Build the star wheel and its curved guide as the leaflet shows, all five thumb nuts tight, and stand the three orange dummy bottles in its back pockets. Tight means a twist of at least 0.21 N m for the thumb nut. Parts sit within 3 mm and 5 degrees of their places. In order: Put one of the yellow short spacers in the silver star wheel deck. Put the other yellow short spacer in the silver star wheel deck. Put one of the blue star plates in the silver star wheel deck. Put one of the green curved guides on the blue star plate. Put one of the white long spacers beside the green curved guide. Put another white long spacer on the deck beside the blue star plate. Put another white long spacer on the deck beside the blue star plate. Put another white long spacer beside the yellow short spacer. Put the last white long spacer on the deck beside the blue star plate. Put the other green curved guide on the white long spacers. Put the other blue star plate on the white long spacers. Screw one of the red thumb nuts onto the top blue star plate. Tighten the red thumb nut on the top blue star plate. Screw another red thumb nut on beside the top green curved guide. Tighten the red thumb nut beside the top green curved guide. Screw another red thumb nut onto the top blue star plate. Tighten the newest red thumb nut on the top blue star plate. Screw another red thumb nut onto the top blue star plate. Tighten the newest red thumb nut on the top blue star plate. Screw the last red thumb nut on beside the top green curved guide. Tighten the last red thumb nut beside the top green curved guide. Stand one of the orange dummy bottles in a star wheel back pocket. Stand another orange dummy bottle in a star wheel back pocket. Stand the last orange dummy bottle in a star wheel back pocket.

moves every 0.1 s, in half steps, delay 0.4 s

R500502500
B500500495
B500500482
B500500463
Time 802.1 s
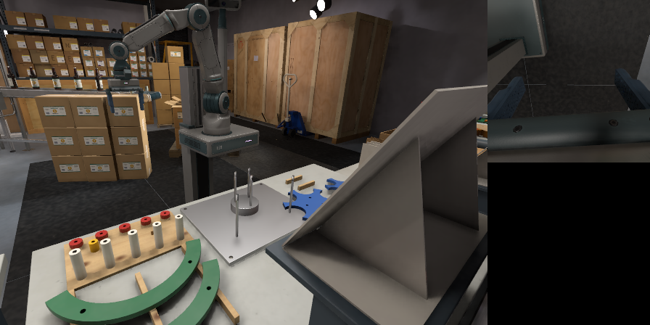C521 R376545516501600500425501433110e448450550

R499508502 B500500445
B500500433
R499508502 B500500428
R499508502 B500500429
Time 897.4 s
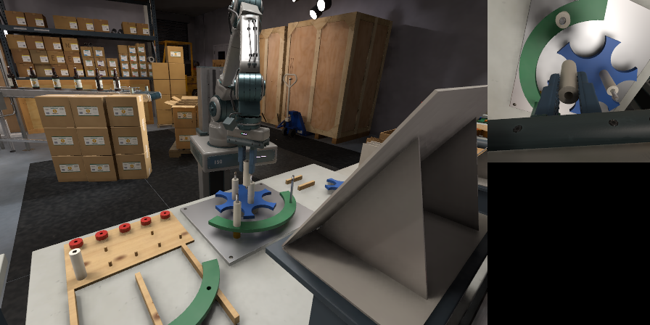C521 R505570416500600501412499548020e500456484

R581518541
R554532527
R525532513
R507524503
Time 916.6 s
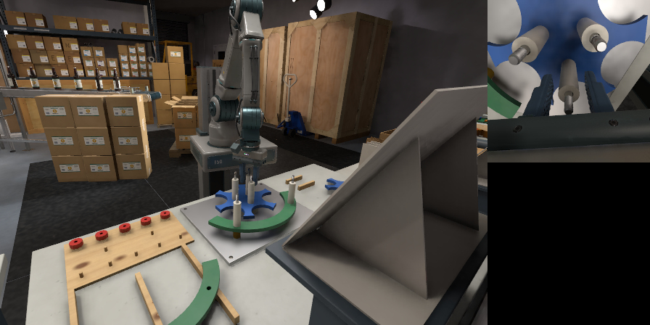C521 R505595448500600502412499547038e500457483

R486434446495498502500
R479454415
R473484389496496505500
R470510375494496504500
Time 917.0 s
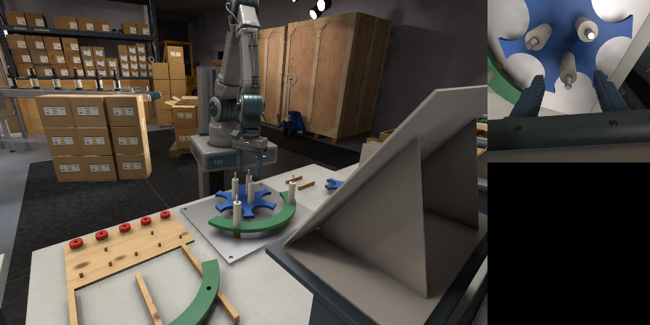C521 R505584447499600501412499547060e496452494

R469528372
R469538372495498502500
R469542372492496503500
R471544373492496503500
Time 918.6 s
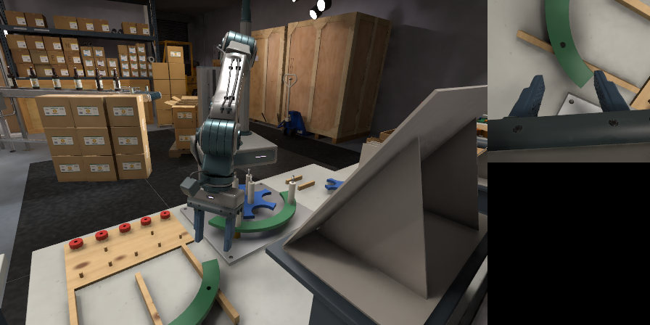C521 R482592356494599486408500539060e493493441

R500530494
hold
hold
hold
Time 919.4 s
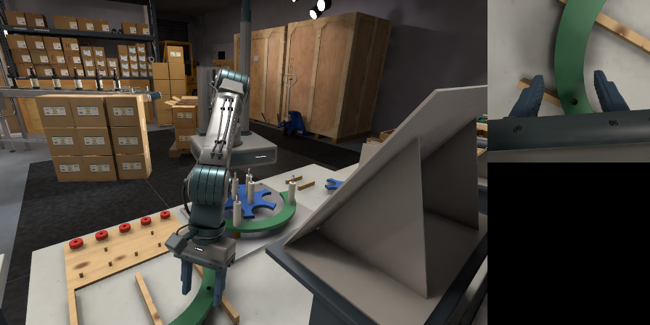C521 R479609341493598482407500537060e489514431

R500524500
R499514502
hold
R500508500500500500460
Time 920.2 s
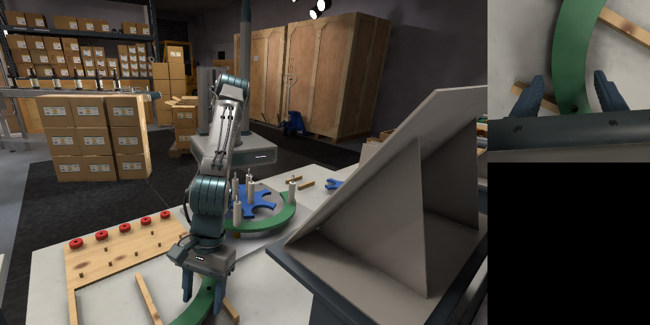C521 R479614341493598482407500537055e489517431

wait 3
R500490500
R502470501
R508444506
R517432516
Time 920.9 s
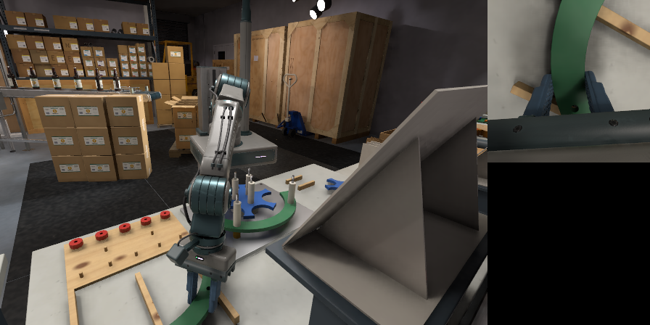C521 R479615341493598481407500538038e489517431

R532432527
R545446538
R543468538
R533484529
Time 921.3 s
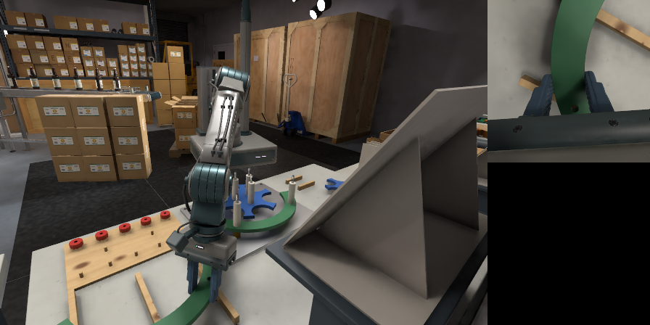C521 R480606342493598482407501538038e489513432

R517498516
hold
hold
hold
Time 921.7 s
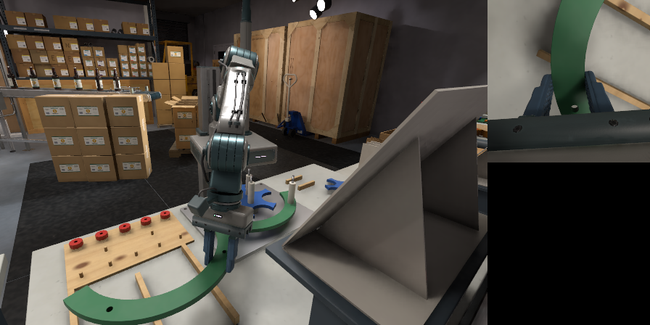C521 R488595349493598481407501537038e495500438

R500494500
R501480503
R509456515
R519440532499502502500
R536438554
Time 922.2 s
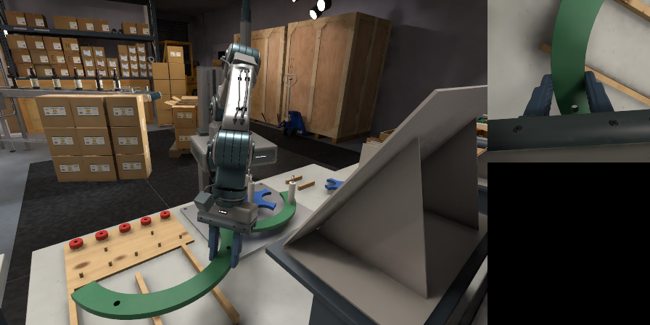C521 R489595350493598482407500537038e496497439

R548452577
R557468591
R561478597
R563488598
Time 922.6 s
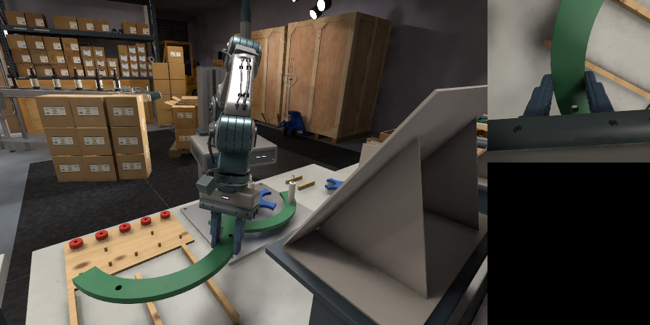C521 R491586353493598482407500538038e498491444

R564494596
R561494597
R563494598
R563494598
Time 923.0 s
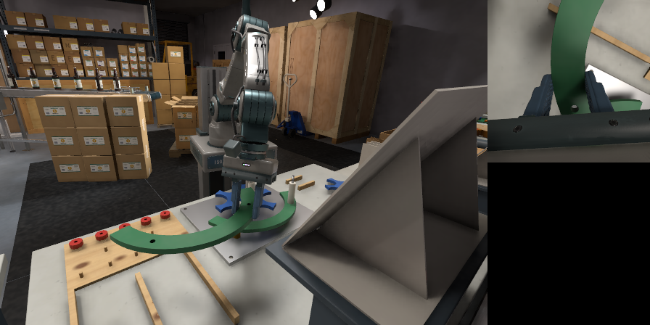C521 R502577370492598481408500538038e504476457

R563496598
R563498598499502502500
R563500598
R564506596500500500500
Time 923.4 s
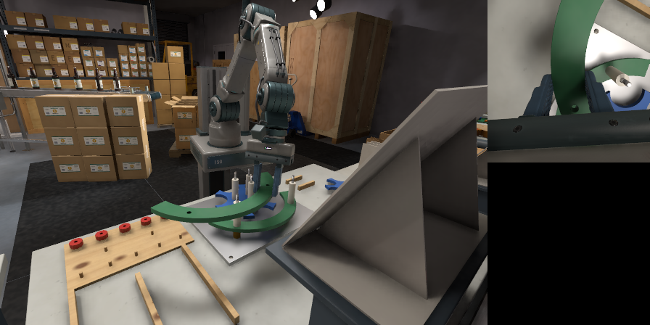C521 R515574389492598481408500538038e509466472

R560514590
R546530571
R531540550
R516536524
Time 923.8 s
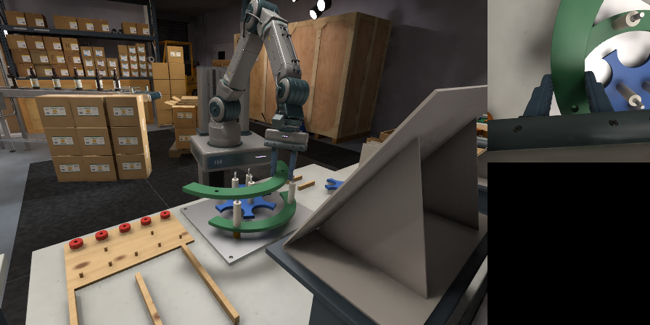C521 R528572409491598481408500539038e513460486

R507524509
hold
hold
R498508499
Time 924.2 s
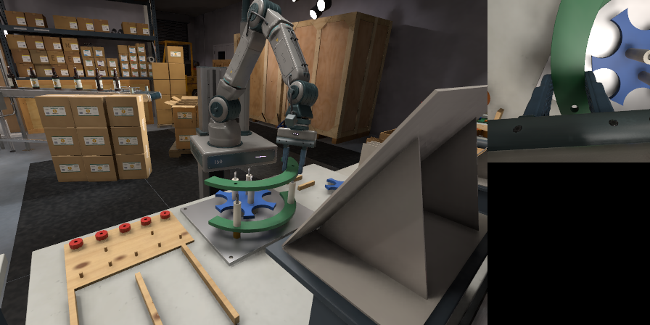C521 R537575424492598481408500539038e516458494

hold
hold
hold
R498510499499502502500
R498516499497502501500
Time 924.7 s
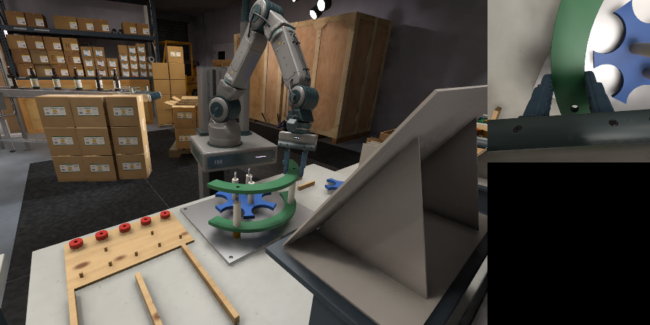C521 R538578425492598481408500539038e517459494

hold
hold
hold
R500508500
R500512500
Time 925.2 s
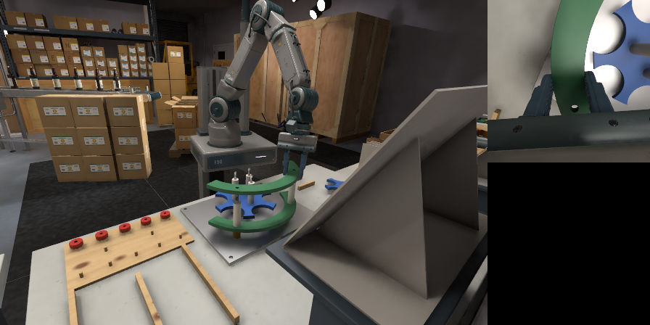C521 R538579425492598481408500540038e518459493

R500514500
R499516502
R499518502
R500520500
R499520497
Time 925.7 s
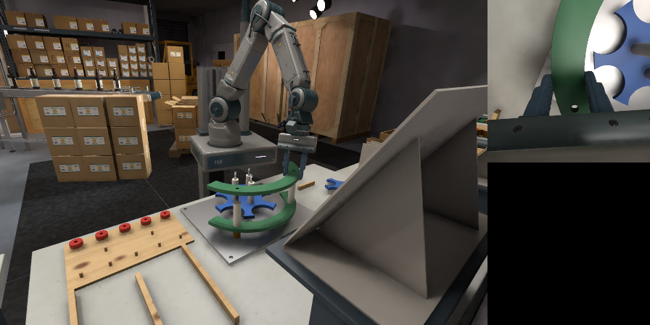C521 R538579425492598480408500540038e518459493

R498518499
R500518500
R500518500
R500518500
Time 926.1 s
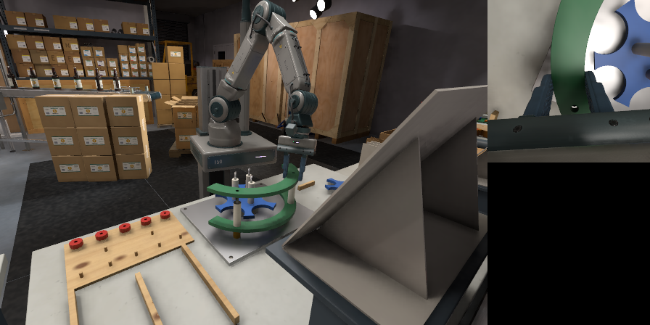C521 R538581425491598480408500540038e519460492

R500518500
R500518500499500502500
R500520500
R500518500
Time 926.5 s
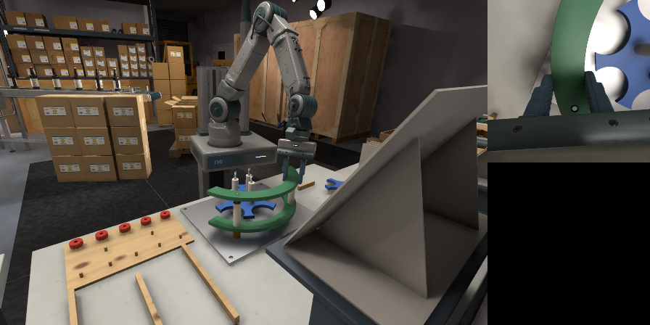C521 R538584425492598480408500540038e521461491

R499514502
hold
hold
hold
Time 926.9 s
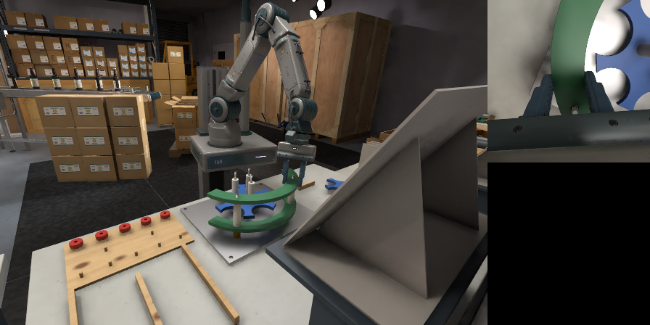C521 R538586425491598480408500540038e522463490

R498508499500500500515
hold
hold
R500508500
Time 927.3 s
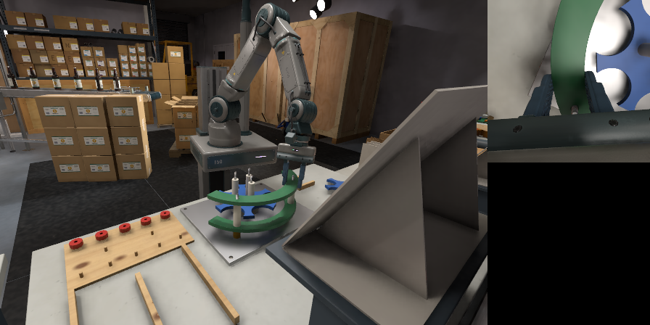C521 R538587425491598480408500540038e522463490

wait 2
R500488500
R502468501500500500495
R512450512
R528450527503500499500
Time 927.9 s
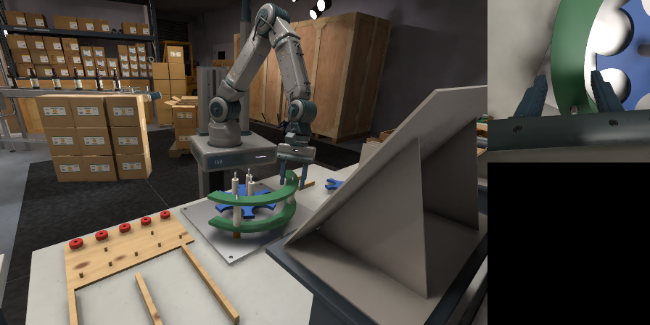C521 R538587425491598480408500540053e522463489

R556468552
R580494573504500500500
R596520586504500500500
R600534588
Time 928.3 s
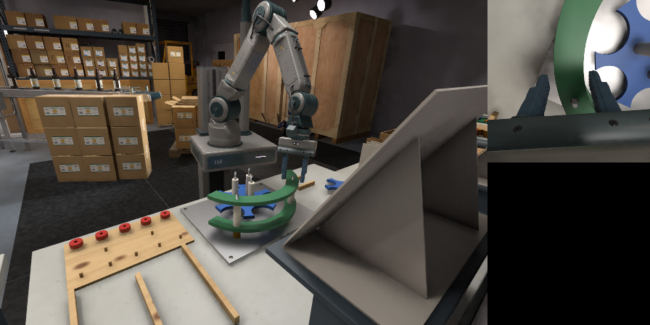C521 R539581426491598480408500540048e519460493

R599542590503502497500
R599546590503502497500
R599546590505500498500
R599548590
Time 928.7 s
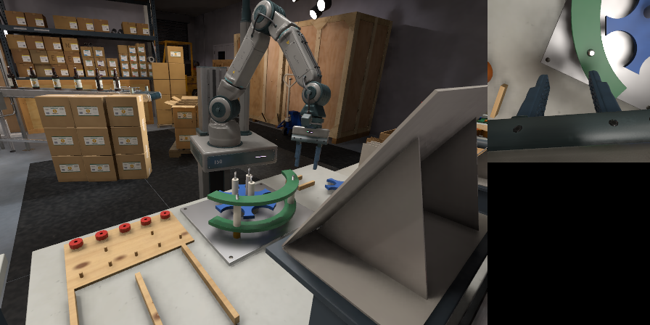C521 R553576439492598483408499540048e521458501

R600546588503500497500e559538540
R599546590503500497500
R597546589505500498500
R597546589
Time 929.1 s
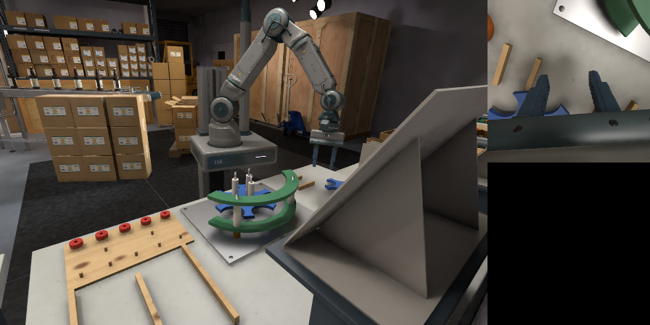C521 R573584457492599485409499541048e532464508

R598548587503502497500
R598550587503500497500
R593556583503500497500
R586562575503500497500
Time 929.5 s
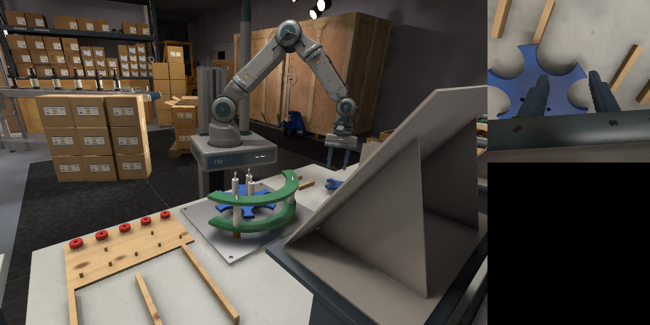C521 R593592475493599487409499540048e544472516

R564564560503500497500
R541560537
R518544514
R505528504
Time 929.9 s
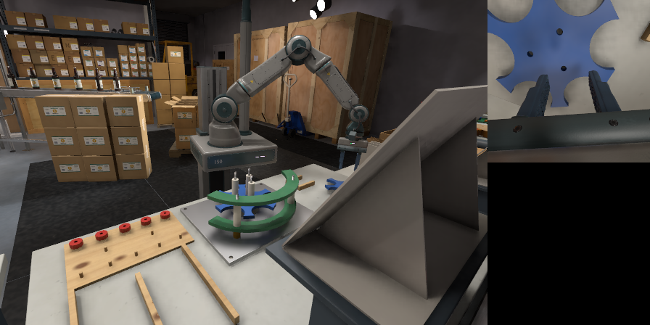C521 R613600492494599490409499541048e555484523

R500514500
hold
hold
hold
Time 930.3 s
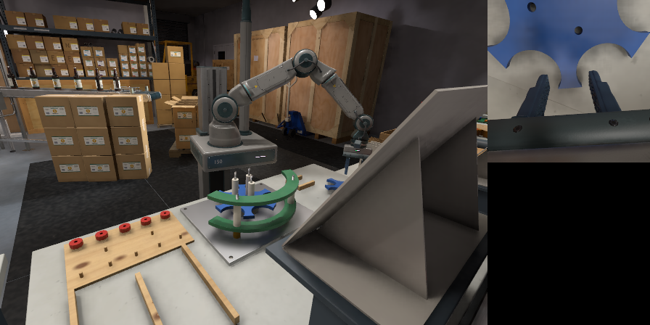C521 R623611501495599491409499541048e562495526

R500522500
R500536500502500501500
R500546500
R500544500
R499530502
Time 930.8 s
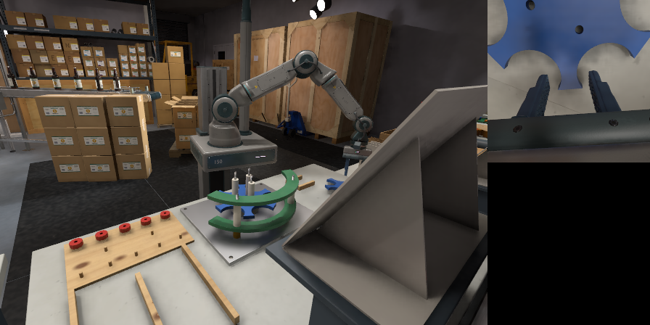C521 R623612501495599491409499541048e562495526

hold
R500508500
R498508499501500498460
R500508500500500500460
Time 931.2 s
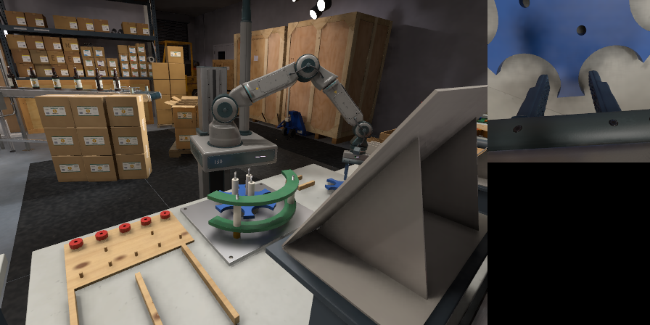C521 R623618501495600492409498541048e565500525

R500506500500500500460
hold
hold
hold
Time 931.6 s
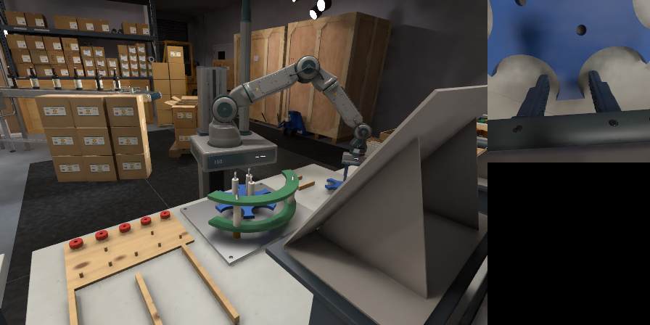C521 R623619501495600492409499541040e565500525

R498484499
R498458499
R497430497498504499500
R493422497500506500500
R487432495500506500500
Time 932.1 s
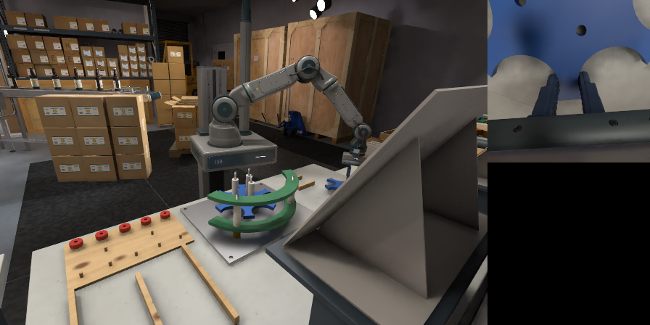C521 R623619501495600492409499541025e565500525

R483452493500506500500
R489478495
hold
R498506499
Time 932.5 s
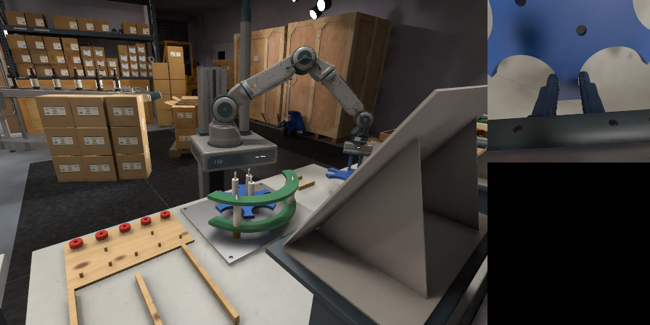C521 R622604500496600493410499544025e560492525

hold
hold
R498494499
R496480498
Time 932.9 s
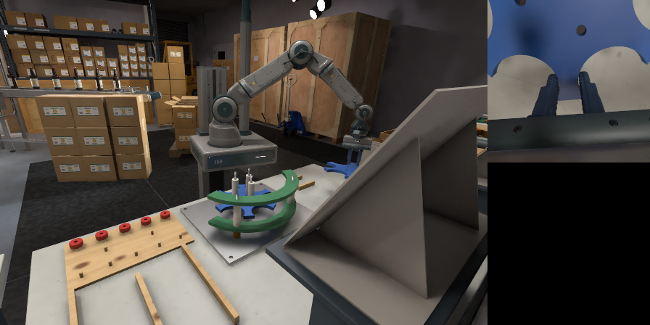C521 R620599500496600493411499545025e557486525

R486456492499504502500
R468440484500508500500
R441438471500510500500
R417450461500512500500
R402466454502514501500
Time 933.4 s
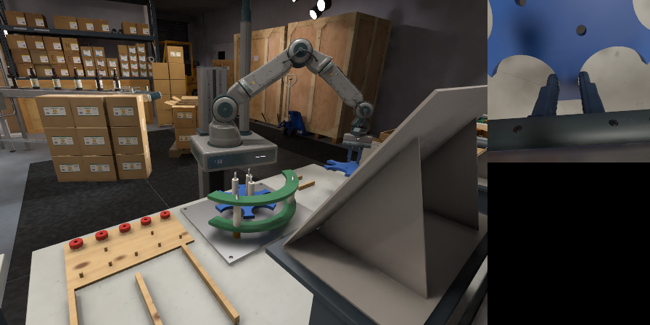C521 R620596500496600493411499546025e556485525

R397478452502514501500
R395486451502512501500
R395490449500512500500
R395492449500512500500
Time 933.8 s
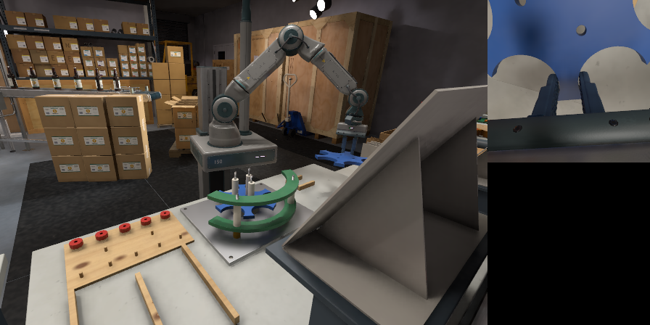C521 R607583493496600494415499552025e546473524

R395492451500514500500
R395492451502514501500
R395494451502512501500
R397494450500512500500
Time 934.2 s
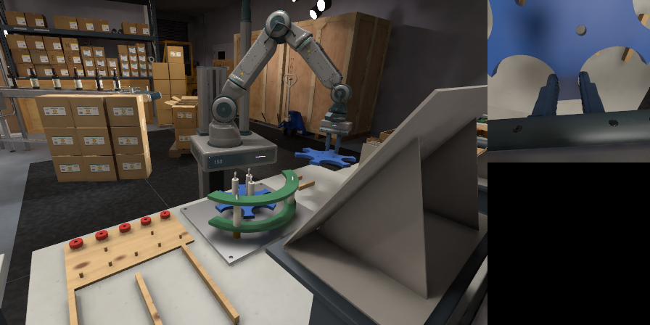C521 R586579484497600496420499560025e533463519

R395492449500514500500
R395492451501514498500
R395494451503514499500
R397496450502512501500
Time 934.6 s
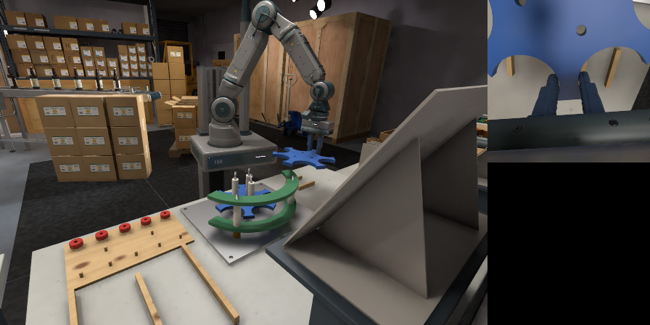C521 R565576474497600498425499567025e520455515

R397498450500512500500
R397504450500512500500
R398512453500512500500
R420528462499512502500
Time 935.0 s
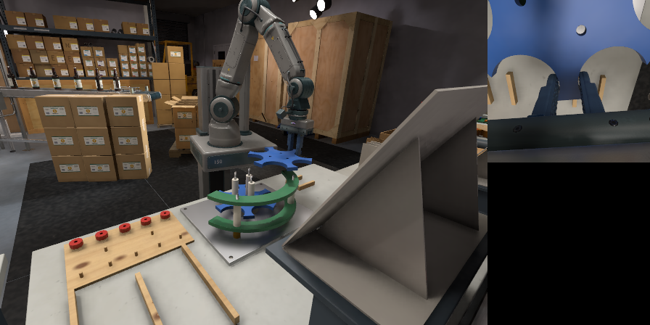C521 R544573464499600500432499574025e508451511

R445538475499510502500
R475536487
R492524494
hold
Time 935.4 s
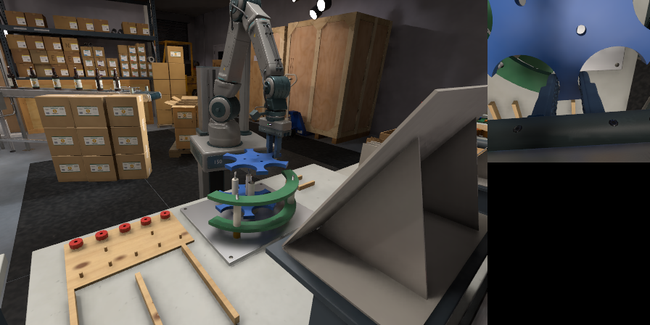C521 R524573455500600501439500579025e499449508

R500508500
hold
hold
R500508500
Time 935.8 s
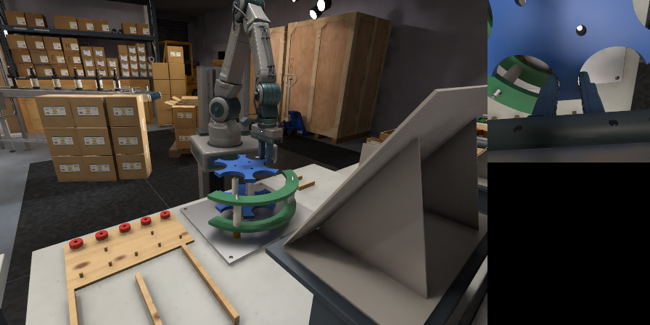C521 R519578452500600501441499581025e502450504

R499512502
R499516502
R500518500
R501518498
R498516499
R498516499500500500500
R498518499
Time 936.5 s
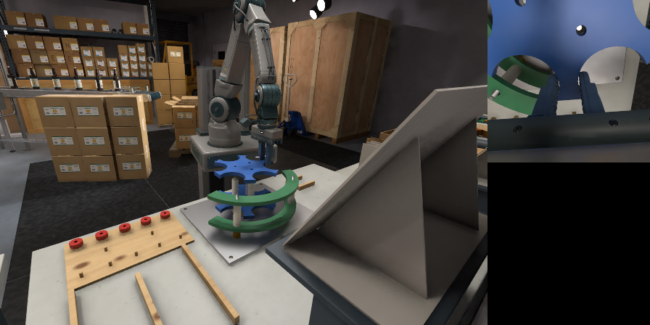C521 R519579453500600501441499581025e502451503

R500518500
R500518500
R500516500499500502500
R498518499
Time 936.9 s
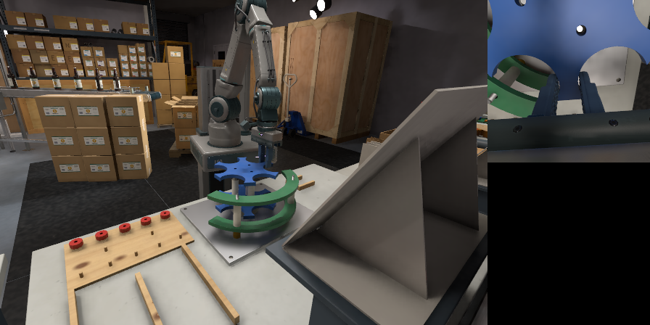C521 R519581453500600501441499581025e504451502

R500518500
R498518499
R498518499
R498518499
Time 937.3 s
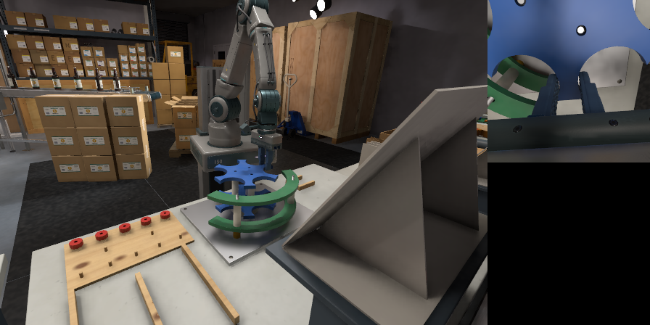C521 R519583453500600501441499581025e506452500

R500518500
R500516500
R499514502e512506498
Re508504501
